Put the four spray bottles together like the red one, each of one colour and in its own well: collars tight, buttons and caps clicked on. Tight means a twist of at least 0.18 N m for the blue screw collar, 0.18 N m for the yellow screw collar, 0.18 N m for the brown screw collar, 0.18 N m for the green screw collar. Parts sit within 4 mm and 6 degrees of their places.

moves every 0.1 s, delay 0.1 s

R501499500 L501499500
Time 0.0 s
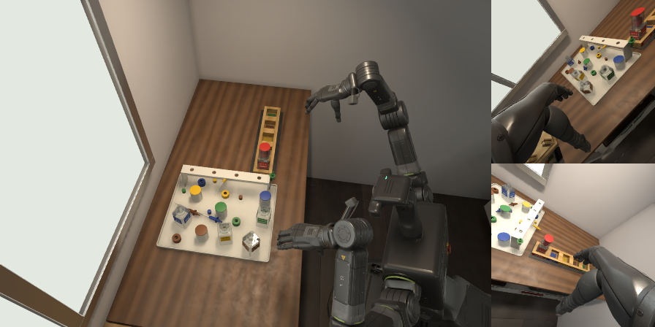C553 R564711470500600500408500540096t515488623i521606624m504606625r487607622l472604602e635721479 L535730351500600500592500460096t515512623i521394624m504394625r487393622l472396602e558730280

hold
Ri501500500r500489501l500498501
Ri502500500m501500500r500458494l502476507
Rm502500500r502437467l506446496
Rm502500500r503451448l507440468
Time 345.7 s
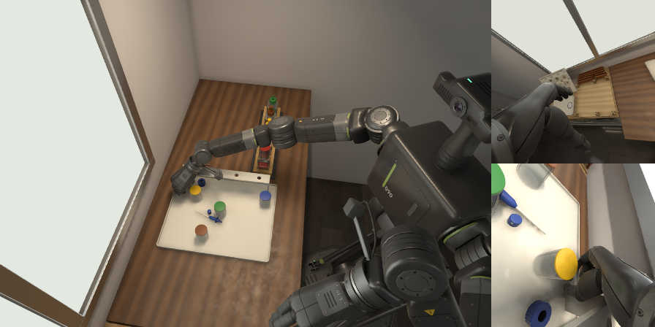C553 R430784435478594527438507422010t515528624i515564626m506543574r490540566l478539560e527714450 L520650284501600500596500529096t515512623i521394624m504394625r487393622l472396602e586657257

Rt500504500i500494500
R501499499500501501500t500505500i501494500
R502499500t500501500
Rt501505498i501494498m500500499r500500499l500500499
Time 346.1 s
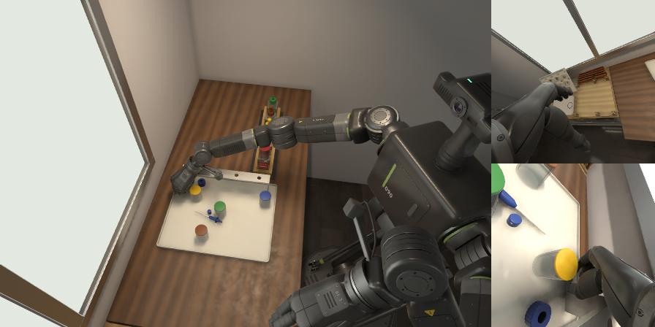C553 R429784434477594527437507422005t515531625i516559626m506543574r490540566l478539560e527714450 L520650284501600500596500529096t515512623i521394624m504394625r487393622l472396602e586657257

Rt501510497i501490496m500500497r500500497l501500497
Rt502513496i502489496
R501498499m500500497r500500497l501501497
R500496498t501513496i502489496m500500497r500500497
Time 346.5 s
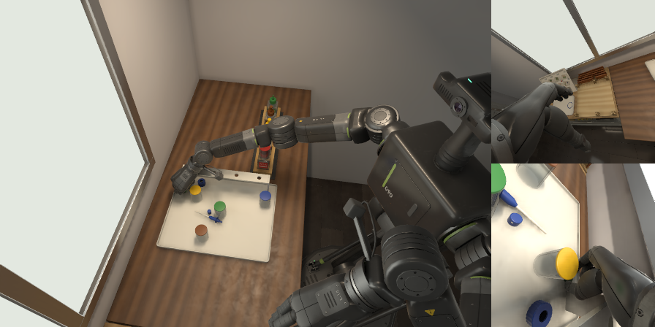C553 R429784435477594527437507422003t515532624i516557626m506544571r490540563l479540557e527714450 L520650284501600500596500529096t515512623i521394624m504394625r487393622l472396602e586657257

R500494496i502488496m500500497r500500497l500500498
R498490493m500500497r500500497l500500498
R497486490t502513496m500500497l500500498
R497479489i502487495m500500497r500501497l500501498
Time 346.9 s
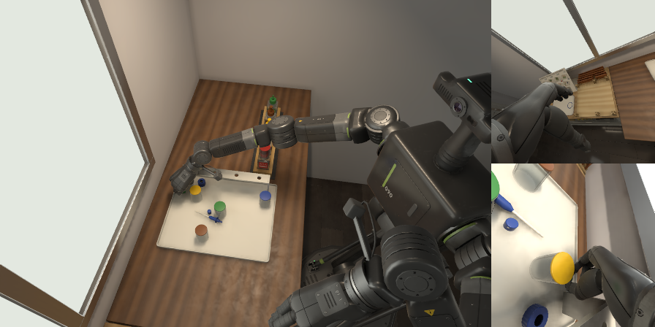C553 R428781432477594527437507422003t515533624i517558626m506544567r490540559l479540554e526713450 L520650284501600500596500529096t515512623i521394624m504394625r487393622l472396602e586657257

R498472491m500500497l500501498e497486508
R502464499500502500500
R507458506500504500500m500501498r499501499l500501498
R514456514499507500500
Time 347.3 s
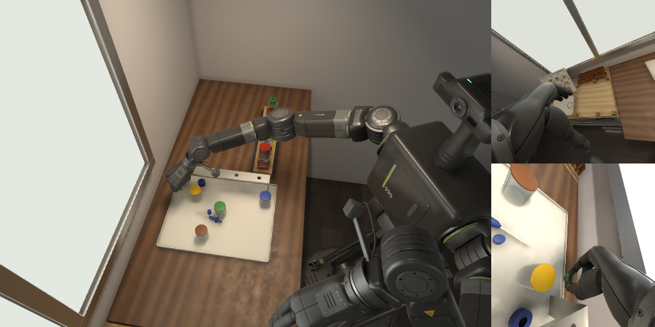C553 R429768431478594528435507424003t515533624i517557626m506544564r490541557l478541552e527706458 L520650284501600500596500529096t515512623i521394624m504394625r487393622l472396602e586657257

R518456521499509500500
R524462528500512499500m500500499r500501499
R527466532500514500500
R530472535499515500500
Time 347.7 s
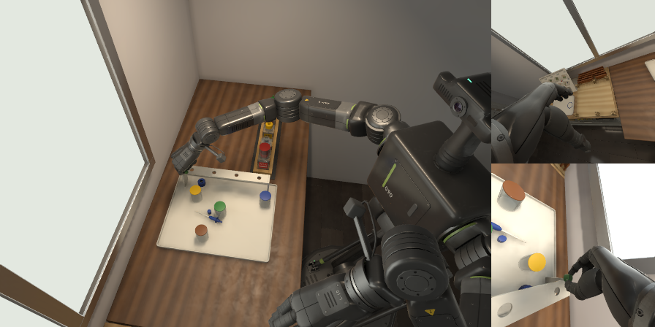C553 R438752442482594530424507435003t515533624i517557626m506545563r490543556l478542551e534699475 L520650284501600500596500529096t515512623i521394624m504394625r487393622l472396602e586657257

R532477537499516500500
R533482539500517500500
R534487540500518500500
R534490540500518499500
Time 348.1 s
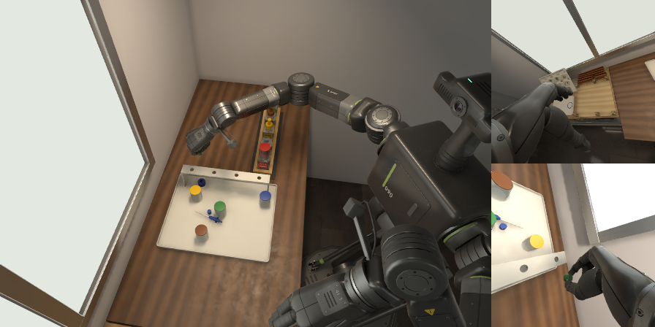C553 R451745458489594533411505455003t515533624i517557626m506545563r490543556l478542551e547694490 L520650284501600500596500529096t515512623i521394624m504394625r487393622l472396602e586657257

R534492541500518499500
R534494541500518500500
R535496541500518500500
R535498540500518500500
